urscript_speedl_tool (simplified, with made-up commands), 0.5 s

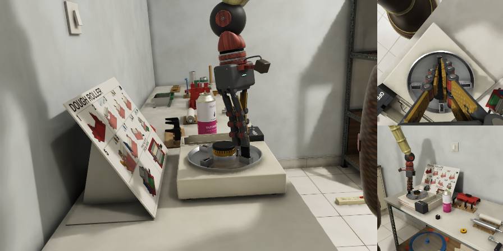R 114 245 732, 8 99 -9, -71 -1 -70, 5. Base. Camera 371, -2 27 96, 100 7 0

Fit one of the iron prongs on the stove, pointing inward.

speedl(in_tool([-0.003, 0.000, 0.027, 0.00, 0.00, 0.00]), a=5)
rq_move(255)
set_base([0.000, 0.000, 0.000])
